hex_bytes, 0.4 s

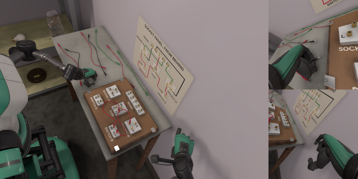R 256 785 279, 9 95 30, 27 -31 91, 37, tips 15 11 113, 15 82 113, 6 43 74, -10 40 66, -22 39 60. L -154 904 659, 8 100 -2, -47 2 -88, 0, tips 18 -35 106, 19 -56 108, 6 -43 74, -10 -40 66, -21 -39 60. Base. Camera 900, 8 82 57, 99 -10 0

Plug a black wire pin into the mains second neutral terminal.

8008008008008008009E2800800800800800800800800800800800800800800800800800800800800800FFF8097C37D580C8347D68018007C78017FE7C98068007D6800800800
